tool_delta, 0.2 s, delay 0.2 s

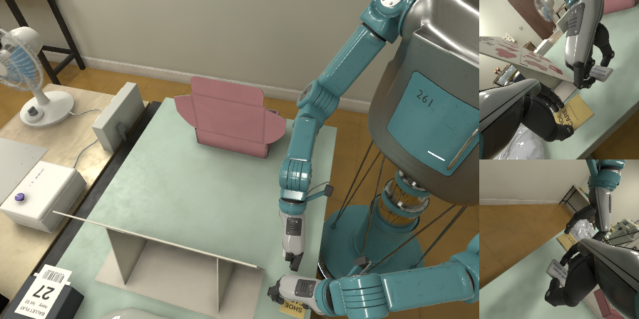R 113 802 340, 0 100 0, -13 0 -99, 18, tips 17 24 106, 17 69 107, 6 44 63. L 101 778 221, -1 100 0, 94 0 -35, 38, tips 14 -18 124, 21 -70 125, 4 -73 125. Base. Camera 850, -2 78 63, 100 3 0

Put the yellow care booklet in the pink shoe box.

R500500491500500500485t500502499i500496499m500500500 L501504489500500500485t502481496i499511497m500507498 B500500500
